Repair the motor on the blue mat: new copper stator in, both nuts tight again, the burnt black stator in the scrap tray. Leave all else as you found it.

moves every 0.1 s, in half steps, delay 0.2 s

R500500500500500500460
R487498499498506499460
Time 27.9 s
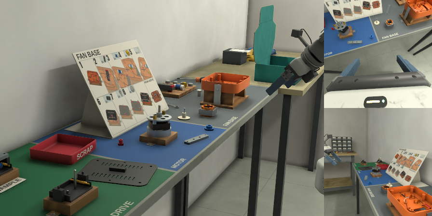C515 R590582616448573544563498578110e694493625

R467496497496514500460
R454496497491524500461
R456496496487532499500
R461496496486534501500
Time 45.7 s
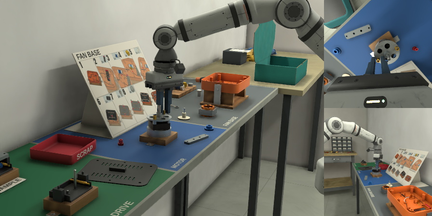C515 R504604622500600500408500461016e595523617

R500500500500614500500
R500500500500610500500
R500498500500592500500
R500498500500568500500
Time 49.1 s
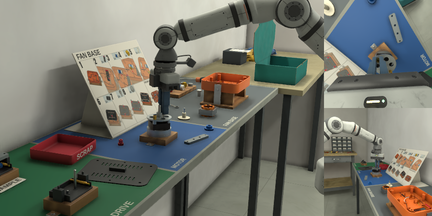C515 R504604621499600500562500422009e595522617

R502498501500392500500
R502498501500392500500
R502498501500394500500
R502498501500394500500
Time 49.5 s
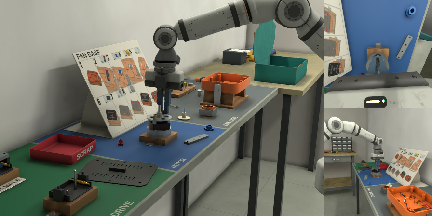C515 R504604621500600500599500488009e595522617

R502498501500394500500
R502498501500394500500
R502498501500396500500
R502498501500412500500
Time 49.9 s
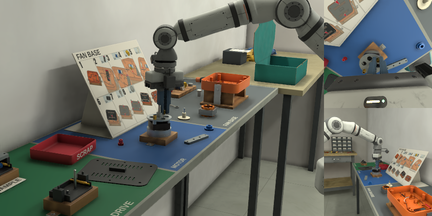C515 R504604621500600500580500561009e595523617

R502498501500434500510
R502498501500464500507
hold
hold
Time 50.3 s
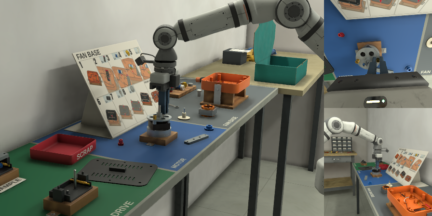C515 R504604621500600500533500594009e595523617

R500500500500508500500
R498500499500546500500
R500500500500588500500
R501500498500610500500
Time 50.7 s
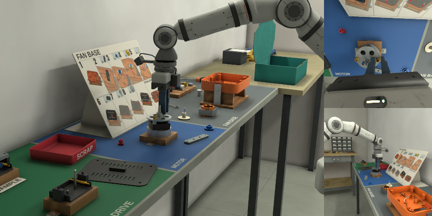C515 R505604622500600500537500593016e595523617

R501500498500616500500
R500500500500616500500
R500500500500616500500
R500498500501616498500
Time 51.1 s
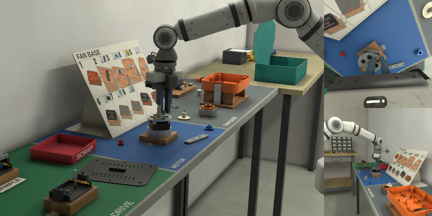C515 R505604621500600500592500539016e595522617

R500498500501616498500
R500500500500614500500
R500500500500614500500
R500498500500616500500
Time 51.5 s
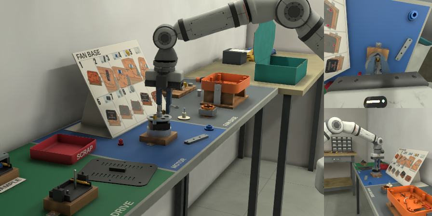C515 R504604621500600500591500457016e595523617

R500500500500616500500
R500500500500616500500
R500500500500616500500
R500500500500614500500
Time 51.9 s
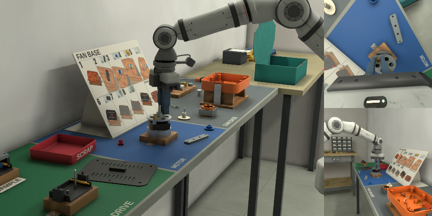C515 R504604621500600500529500404016e595523617

R503500499500614500500
R503498499500616500500
R500500500501616498500
R500500500500616500500
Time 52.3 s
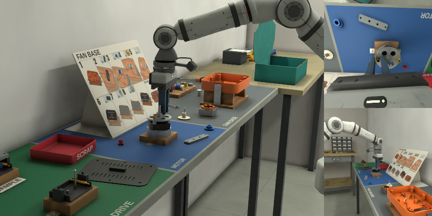C515 R505604621500600500449500414016e595522617

R500500500500616500500
R500498500500614500500
R500500500500614500500
R500500500500616500500
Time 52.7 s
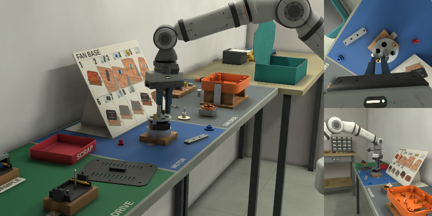C515 R505604621500600500400500491016e595523617

R500498500500612500500
R500500500500592500500
R500500500500568500500
R500498500500538500500
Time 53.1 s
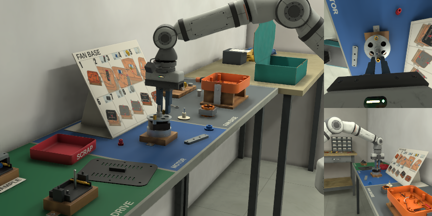C515 R504604621500600500418500558016e595523617

hold
hold
R501500498502500501484
hold
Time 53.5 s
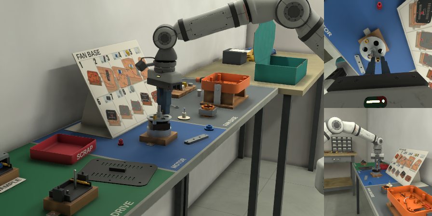C515 R504604622500600500434500575016e595523617

R500500500500500500500
hold
hold
hold
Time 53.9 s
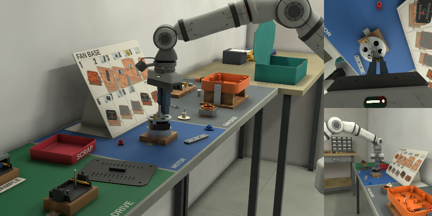C515 R504604621500600500434500575009e595523617

R500498500500454500500
R500498500500406500500
R500498500500386500500
R500498500500386500500
R500498500500384500500
